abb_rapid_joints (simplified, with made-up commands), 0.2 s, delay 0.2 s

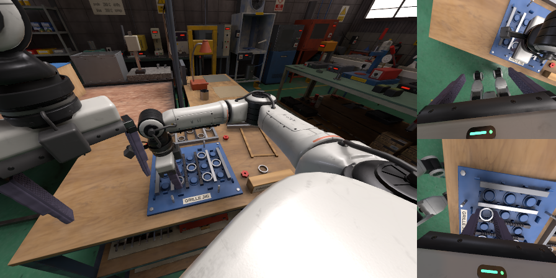R joints 82 39 -87 103 -96 97 4, 434 -185 890, -6 -11 -99, 87 -50 0, 38. L joints 114 10 -87 93 114 -96 86, 372 -22 1093, 0 0 -100, 0 -100 0, 128. Torso joints 360. Base. Head -43 39. Camera 133 -58 1340, 57 -53 -63, -68 -73 0
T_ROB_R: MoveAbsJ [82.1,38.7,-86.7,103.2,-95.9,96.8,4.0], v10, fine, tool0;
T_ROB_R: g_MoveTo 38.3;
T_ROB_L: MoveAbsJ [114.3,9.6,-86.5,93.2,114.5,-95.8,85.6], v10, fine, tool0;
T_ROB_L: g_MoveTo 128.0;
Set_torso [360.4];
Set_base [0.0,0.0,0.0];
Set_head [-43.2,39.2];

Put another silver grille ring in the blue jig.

T_ROB_R: MoveAbsJ [79.6,44.5,-85.3,108.1,-97.8,90.6,3.0], v150, fine, tool0;
T_ROB_R: g_MoveTo 1.4;
